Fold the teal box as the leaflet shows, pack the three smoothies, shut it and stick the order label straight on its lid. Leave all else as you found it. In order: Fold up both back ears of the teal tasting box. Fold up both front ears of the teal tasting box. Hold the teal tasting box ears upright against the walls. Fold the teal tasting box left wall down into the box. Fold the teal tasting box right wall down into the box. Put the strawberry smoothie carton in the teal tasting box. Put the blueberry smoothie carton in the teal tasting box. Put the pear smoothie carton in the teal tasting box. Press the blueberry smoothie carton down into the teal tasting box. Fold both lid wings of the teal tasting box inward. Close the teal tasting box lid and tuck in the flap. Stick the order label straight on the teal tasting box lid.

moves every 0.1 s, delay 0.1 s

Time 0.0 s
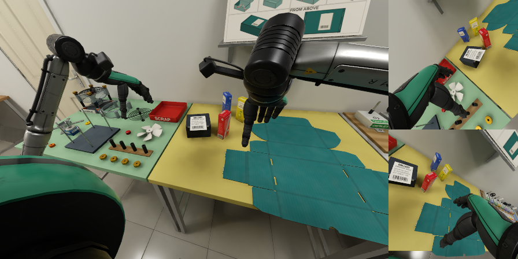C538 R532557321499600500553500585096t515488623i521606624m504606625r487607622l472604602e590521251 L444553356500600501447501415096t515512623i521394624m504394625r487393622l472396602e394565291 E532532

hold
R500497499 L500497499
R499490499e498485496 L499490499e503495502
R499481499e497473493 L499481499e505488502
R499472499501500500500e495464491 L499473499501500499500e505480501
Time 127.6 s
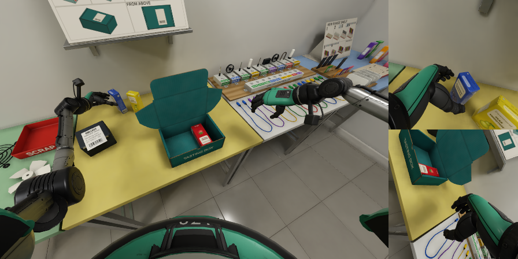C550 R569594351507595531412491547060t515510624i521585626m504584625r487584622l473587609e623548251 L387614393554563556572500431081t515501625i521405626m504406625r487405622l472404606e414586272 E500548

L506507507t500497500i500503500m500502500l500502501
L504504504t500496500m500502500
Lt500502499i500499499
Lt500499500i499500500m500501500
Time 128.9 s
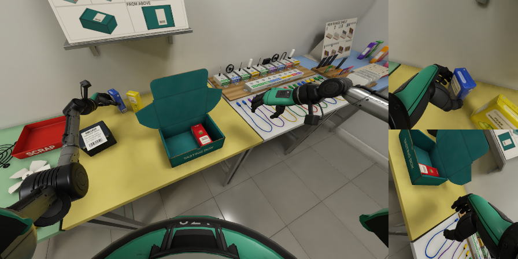C550 R569594351507595531412491547060t515510624i521585626m504584625r487584622l473587609e623548251 L389616396554563556573500431057t515489625i521416626m504416625r487418622l473416610e416585275 E500548

Lt501485498i500512499m500509499r500506500l500506500
L500498500i500513499r500507500l500507500
L499494499t501484497r500506500l500506500
L499488498
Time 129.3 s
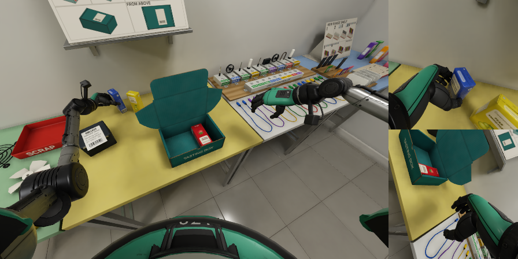C550 R569594351507595531412491547060t515510624i521585626m504584625r487584622l473587609e623548251 L389617396554563556573500431051t515485624i521418625m504418625r487421622l473419610e416585275 E500548

L497479497i499510499m500506499r500502500
L497473496
L496474496t503483498r500502500
L497481497
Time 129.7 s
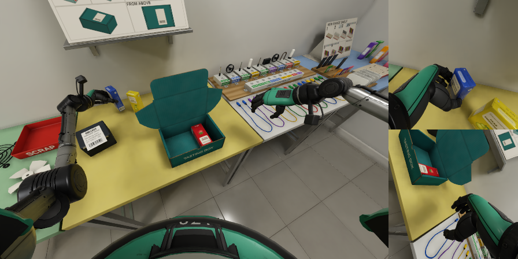C550 R569594351507595531412491547060t515510624i521585626m504584625r487584622l473587609e623548251 L388610395553563556573500431051t514485624i521419626m504419625r487425622l473423610e415585274 E500548

L498490498
Lt502484498i500510499r500498500
hold
Lt502486498i500509499m500505499
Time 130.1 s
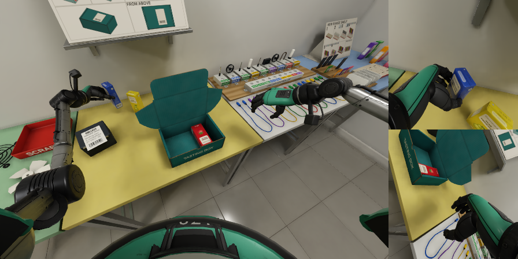C550 R569594351507595531412491547060t515510624i521585626m504584625r487584622l473587609e623548251 L387605394553563556573500431051t515485624i520419626m504419625r487426622l473423610e415585273 E500548

Lr500501500
hold
hold
L501498499
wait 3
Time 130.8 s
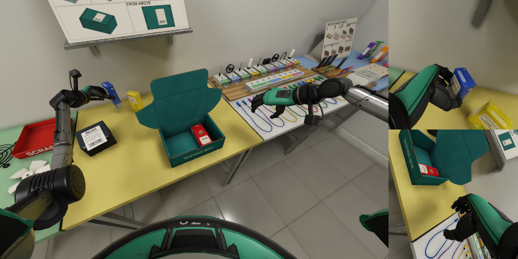C550 R569594351507595531412491547060t515510624i521585626m504584625r487584622l473587609e623548251 L388605394554563556573500431051t515485624i520419626m504419625r487426622l473423610e415585273 E500548

L503492493500501501500
L507484483499502501500
L514471468497505502500
L521461455496508503500
L527455446494510505500
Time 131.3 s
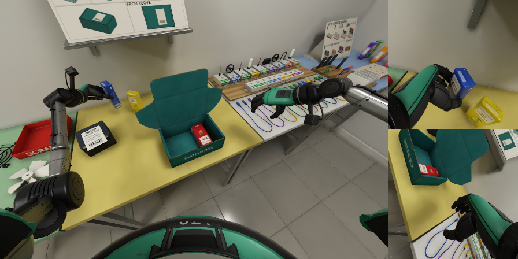C550 R569594351507595531412491547060t515510624i521585626m504584625r487584622l473587609e623548251 L390600388554565554571499429051t515485624i520419626m504419625r487426622l473423610e414588268 E500548

L531455443493512506500
L533454443492513507500
L536456443492515508500
L539462443491517509500
